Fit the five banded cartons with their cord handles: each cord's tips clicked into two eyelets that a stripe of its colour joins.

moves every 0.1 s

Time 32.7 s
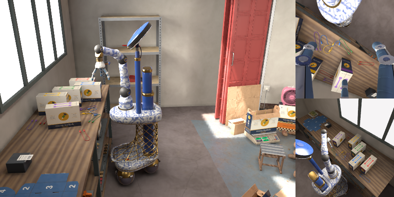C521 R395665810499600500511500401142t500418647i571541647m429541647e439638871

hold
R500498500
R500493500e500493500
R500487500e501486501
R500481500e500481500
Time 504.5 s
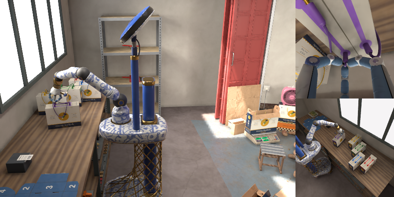C521 R299706769467594510430483431016t500483632i513509632m486508632e383628714

R500495501t500496501i508501502m496502501
R500489500i504500501
R501483500t500502500i499500500
R506481501500498499500
R512483502499495496500
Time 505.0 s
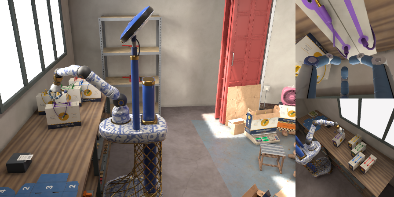C521 R300699769467594510431484430021t500482633i517509633m484509632e385626714

R519490503499491494500
R525499505499488492500e505494506
R528502505498487491500e504496506
R527502504498488491500
R521502503498491493500
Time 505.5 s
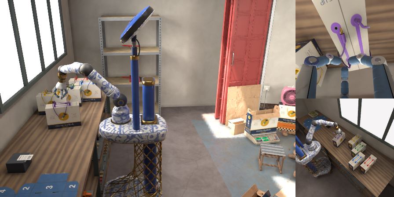C521 R315698771481598501446491416020t500482633i516509633m484509632e388622718

R513501502499494496500
R506501501500497498500
hold
hold
hold
R500504500500498501500
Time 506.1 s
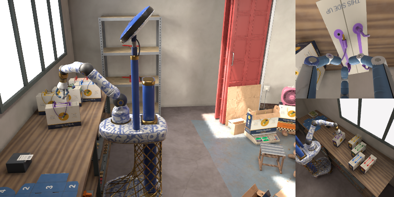C521 R318698772484599500449492414020t500482633i516509633m484509632e389621719

R500510499499497503500
R499517499499495505500
R499522498500494505500
R500520498500495504500
R500516499500497503500
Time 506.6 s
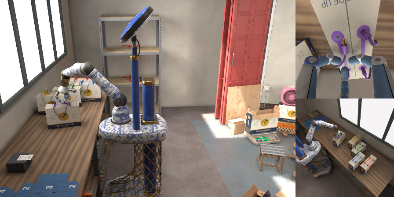C521 R317707771477597498458488410020t500482633i516509633m484509632e389621720

R500510500
R500505500
hold
hold
R500501500t500499500
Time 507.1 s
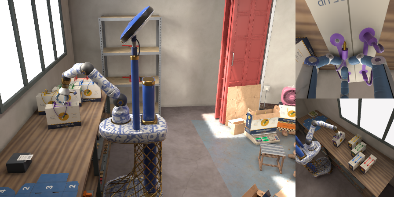C521 R317710771476597498459487410020t500483633i516509633m484509632e389621721

hold
hold
Ri499500500
Rt500501501i498499500m502499500
R500501501t500504500i496497500m504498500
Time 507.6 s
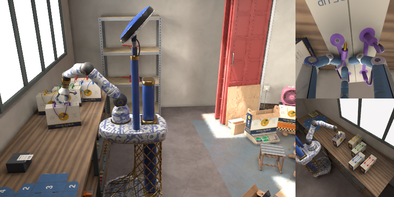C521 R317710771476597498459487410020t500483632i516509633m484509632e389621721

R500501502i496497500
R500501501t500504500i496497500m504498500
Rt500504501i496498500m504497500
Ri496498500m504497500
R500501500t500504501i496498500m504497500
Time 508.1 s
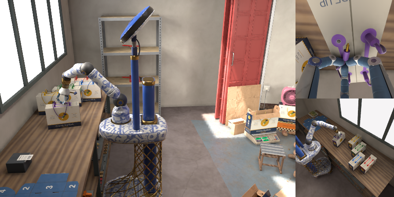C521 R317710771476597498459487410007t500489632i510506632m490506633e389621721

Rt500504500i496497500m505498500
Rt500505500i496497500m505498500
Rt500505499i498498499m505497499
Rt500500499i500499499m506496498
Rt500503498i497497498m504497497
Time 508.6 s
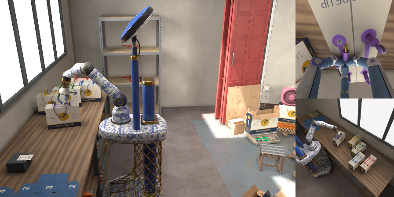C521 R318710771476597498459487410003t500491634i509506634m493504635e389621721

Rt500505496i494495495m507496494
R499498500t500507496i491494494m509495492
R499495500t500508495i491494493
R500492500t500506496i492495495
R501491500t500505498i495496497m506496495
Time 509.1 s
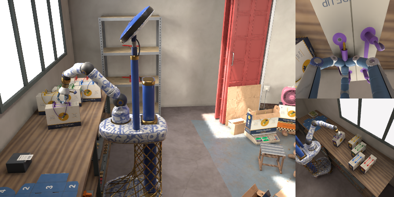C521 R317709771476597498459487410002t500491633i508505633m493505635e390620721

R500487500t500504498i496496497e502498497
R500482501
R500479500
R500479500
R500484500
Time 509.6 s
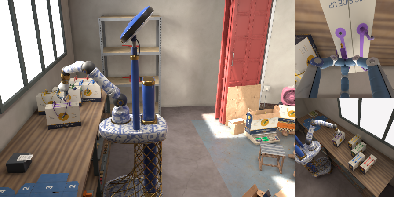C521 R317699771475597498459487410002t500491634i508506634m493505635e392618720

R500490500
hold
hold
R500500500
hold
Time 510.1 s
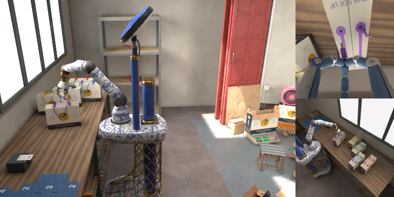C521 R317696771476597498459487410002t500491634i508506634m493505635e393618721

hold
R502498501500503501500
R503496503501506502500
R506494505502510503500
R509493506502515504500
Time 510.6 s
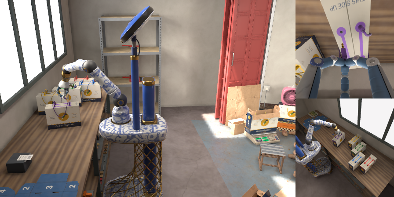C521 R319695773473596501451487414002t500491634i508506634m493505635e395616719

R512492507502519506500e517490488
R513493509502522508500i495496496e518490486
R512495509501520508500t500505497e517491489
R510498508501516507500i494495495m507495494
R507500506501512505500i494496496
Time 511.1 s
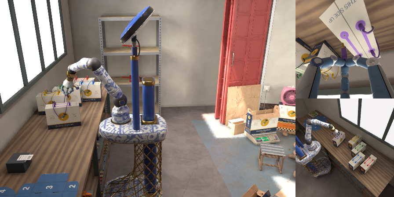C521 R325691777462591515426481435002t500491633i508506634m493505635e404611713

R504500503500507503500t500504497i496496496m505496495
R502500501500503501500
hold
hold
R500500500500500500500
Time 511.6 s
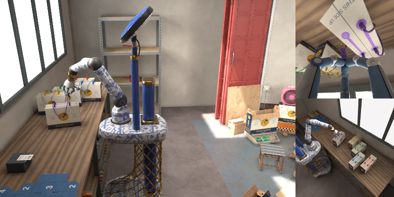C521 R326691778461590518423479440002t500491633i508506633m493505634e406610713

R500501500
R499503499
R499507497
R499512495
R499515495
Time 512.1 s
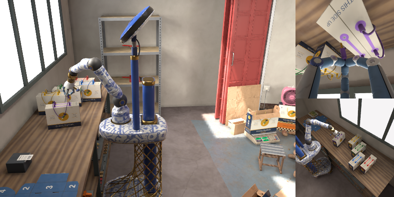C521 R325694777461590518423478440002t500491633i508506633m493505634e405611712

R498514496
R497511497
R496508500
R496506502
R497504502
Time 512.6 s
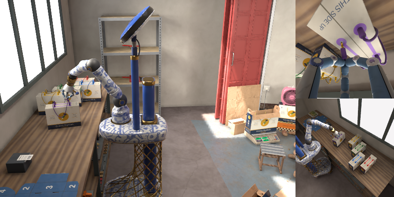C521 R324700776461590518423478440002t500491633i508506633m493505634e402612712

R498502501
R501500500
R504499500
R507499499
R508500499
